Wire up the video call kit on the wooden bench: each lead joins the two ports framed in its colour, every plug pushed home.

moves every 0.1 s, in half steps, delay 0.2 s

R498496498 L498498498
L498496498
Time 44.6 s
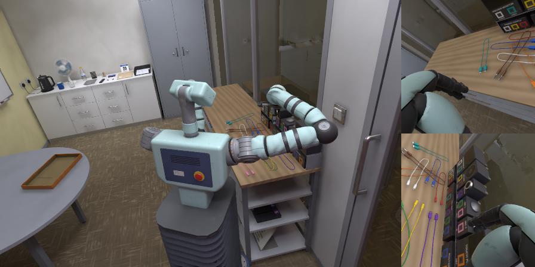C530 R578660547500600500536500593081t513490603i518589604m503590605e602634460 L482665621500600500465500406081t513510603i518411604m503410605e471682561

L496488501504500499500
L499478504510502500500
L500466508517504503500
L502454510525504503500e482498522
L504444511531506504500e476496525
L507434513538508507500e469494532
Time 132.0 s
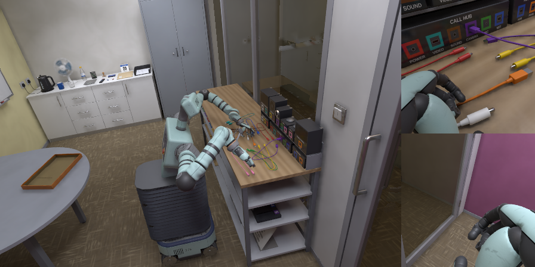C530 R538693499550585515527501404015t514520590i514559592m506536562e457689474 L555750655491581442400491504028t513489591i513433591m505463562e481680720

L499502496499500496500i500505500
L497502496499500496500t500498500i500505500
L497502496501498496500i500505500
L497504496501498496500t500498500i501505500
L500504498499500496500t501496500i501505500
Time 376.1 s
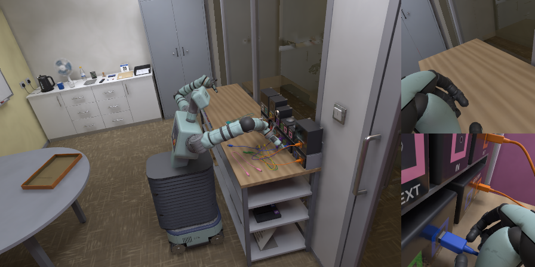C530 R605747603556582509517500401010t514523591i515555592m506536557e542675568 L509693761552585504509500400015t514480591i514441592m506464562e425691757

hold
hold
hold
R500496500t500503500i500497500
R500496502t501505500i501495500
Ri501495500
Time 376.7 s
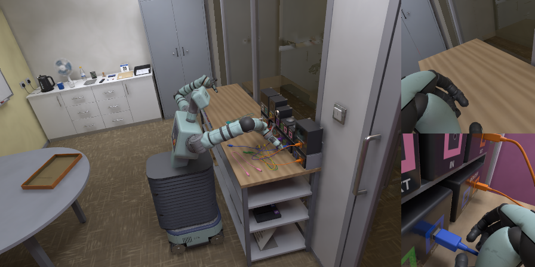C530 R604747602556583510518500402010t514523591i514555592m505536562e542675567 L509693761552585504509500400015t514480591i514441592m506464562e425690757

R500498500i500495500
Ri500496500
Rt500501500
Rt500502500
Rt500503498i501495498
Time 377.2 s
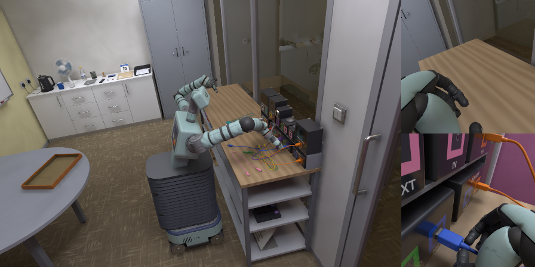C530 R605747603556582510518500402002t515528591i515549592m505536562e542675568 L509693761552585504509500400015t514480591i514441592m506464562e425690757

Rt501510494i502488493m500500498
R502496498t501511494m501500497
R504496497t501511494i501487492
R504496501t501512493i497486491m500500497
R507498503t502513493
R509498502i502485490m500500497
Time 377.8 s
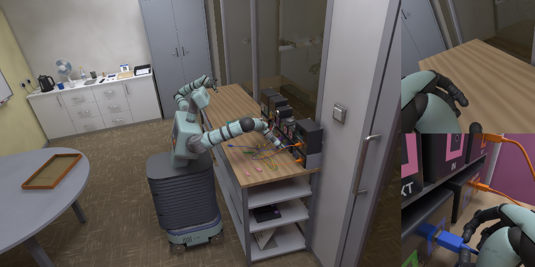C530 R605747602556582510517500401000t514530590i520549593m505537560e542675568 L509693761552585504509500400015t514480591i514441592m506464562e425690757

R511496504
R513498506m500500497
Ri503485491
Rt505511495m500500498
R507496503m500501498
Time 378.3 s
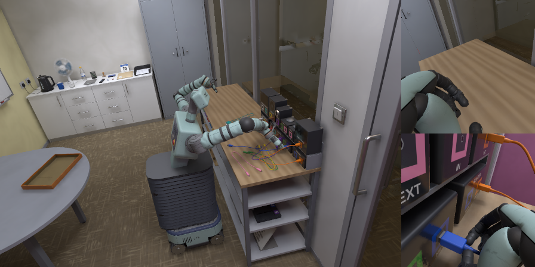C530 R606747603556582509517499401000t511531589i515549592m505537555e543676569 L509693761552585504509500400015t514480591i514441592m506464562e425690757

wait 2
R507496505i503485491
R509496504
R511496504
R513496504t505510495i503486491
hold
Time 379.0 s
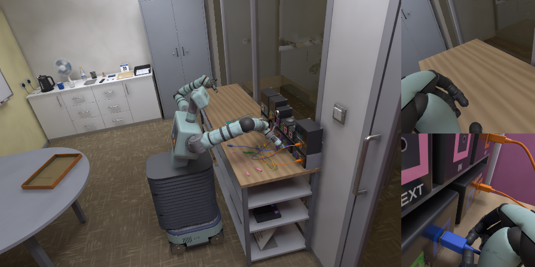C530 R607747603556583509517499401000t510531589i515549593m505538553e543676569 L509693761552585504509500400015t514480591i514441592m506464562e425690757

hold
R509496504
Rt506511495i503485490e500498512
Re498490521
Ri503485491
R507496503t505504499i501493495m500499503
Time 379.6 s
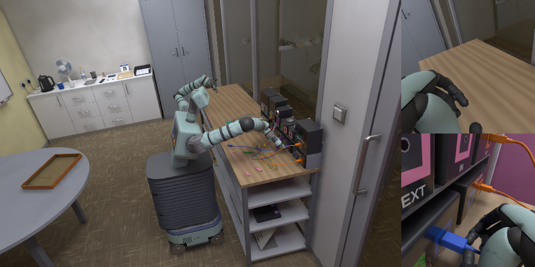C530 R607747603556582509517500401000t510531588i515549592m505538553e543676570 L509693761552585504509500400015t514480591i514441592m506464562e425690757

R502496502t504494502i499504499m500500505
R500494498t504489503i499510499m500498507
R493488497t505487504i499510500m500499506
R485474495t505488503m500500505
R474460493t503495501i500502500
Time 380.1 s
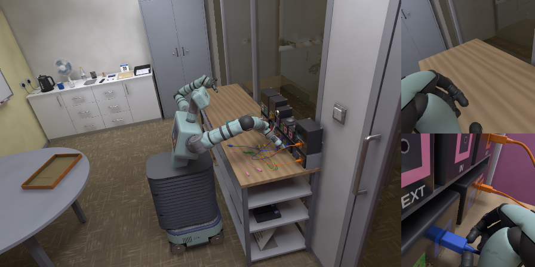C530 R607747603556582510518500402007t511526589i515555591m505536559e542674570 L509693761552585504509500400015t514480591i514441592m506464562e426691757

R459450489t500500499
R447446488t499502499
R434444486
R434448482504492499500
R451462477514472497500
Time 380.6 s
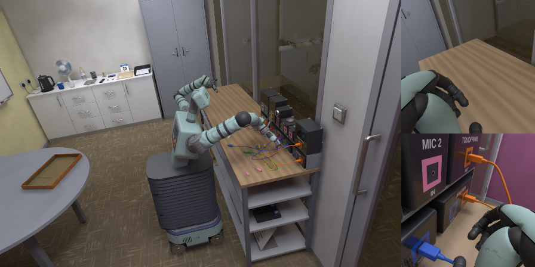C530 R597735601556582510518500402016t514519591i514559592m505537563e537664566 L509693761552585504509500400015t514480591i514441592m506464562e425691757

R470478473522458498500
R487490474526452499500
R496496476526452499500
R500498478526452497500
R500498478528454495500
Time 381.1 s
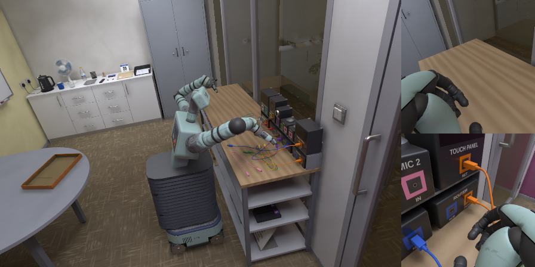C530 R587728597551578537545513412016t514520590i514559592m505537563e526661541 L509693761552585504509500400015t514480591i514441592m506464562e425691757

R498498476531460492500
R499498474533462490500
R499498472530462486500
R500500469525462483500
R500500469521458480500e466518472
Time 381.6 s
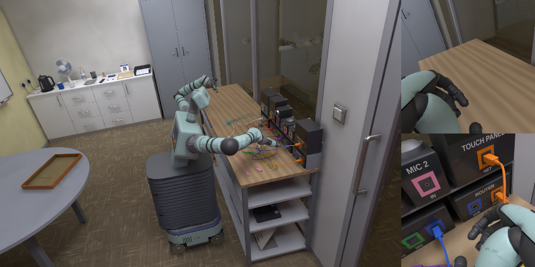C530 R587728591530557576579529447016t514520590i514559591m505537563e513675516 L509693761552585504509500400015t514480591i514441592m506464562e425691757

R499498472514460479500e479502488
R500494478509472482500e494488501
R503494485505480485500e504480511
R500496488502480487500e508484511
R494498489500480490500e505498503
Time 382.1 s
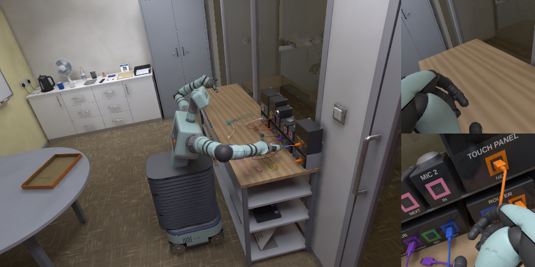C530 R586728585512543590595520478016t514520590i514559591m505537563e504679509 L509693761552585504509500400015t514480591i514441592m506464562e425690757

R497498484499476486500e506508501
R500494480498464478500e513512502
R499494476493456475500e519516505
R498496476489454474500e524510510
R498496478483452475500e534504518
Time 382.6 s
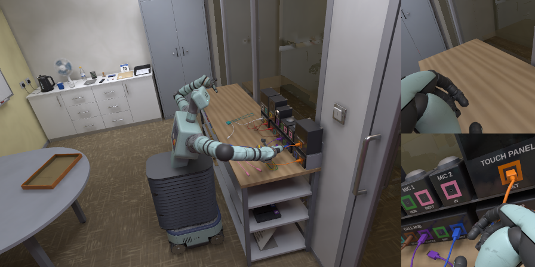C530 R586728581496542591600505502016t514520590i514559591m505537563e506679510 L509693761552585504509500400015t514480591i514441592m506464562e425691757

R498494480481454477500e537496524
R497496482480454479500
R497494482478454480500
R499496482479454484500
R499496484478452490500
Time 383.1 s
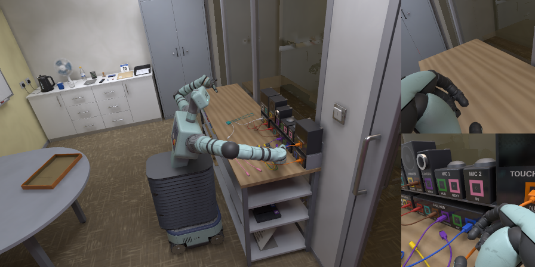C530 R585728574468562572586487550016t514520590i514559591m505537563e513679514 L509693761552585504509500400015t514480591i514441592m506464562e425690757

R499496484477450494500
R497494484474450493500
R495496487476456492500
R496496491482466493500
R497496494489476496500
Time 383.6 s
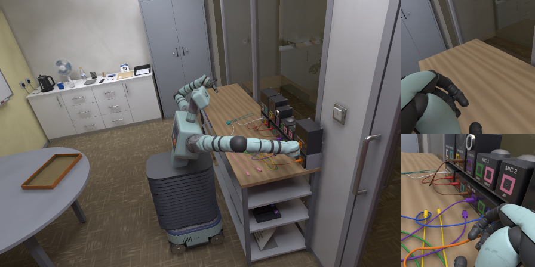C530 R585728568449578537553495584016t514520590i514559591m505537563e525679525 L509693761552585504509500400015t514480591i514441592m506464562e425690757

R497496496
hold
hold
hold
B498504500
B494512500
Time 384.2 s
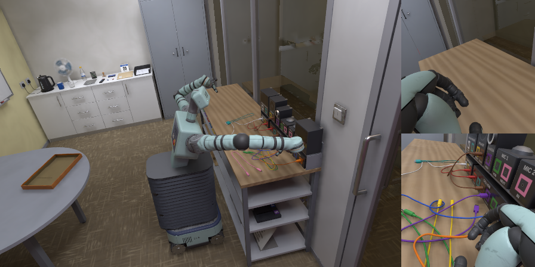C530 R585728566447581524541500591016t514520590i514559591m505537563e530679530 L509693761552585504509500400015t514480591i514441592m506464562e425690757

B490521499
B485530499
B480539499
B477546498
B475551498
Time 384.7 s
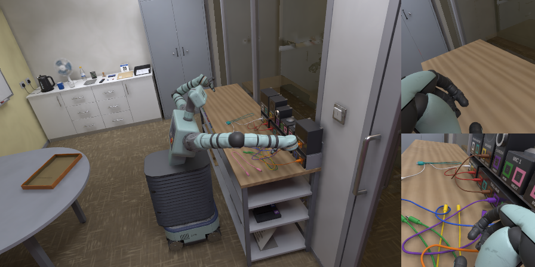C530 R578728575447581524541500591016t514520590i514559591m505537563e523679537 L502693770552585505509500400015t514480591i514441592m506464562e419691764

B473555498
B471557498
B471559499
B471558499
B472555498
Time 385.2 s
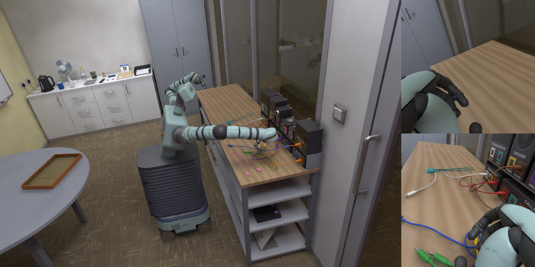C530 R559728598447581524542500591016t514520590i514559591m505537563e503679562 L485693794552585504508500400015t514480591i514441592m506464562e401690790

B475551498
B478546499
B481539499
B484531499
B489522499
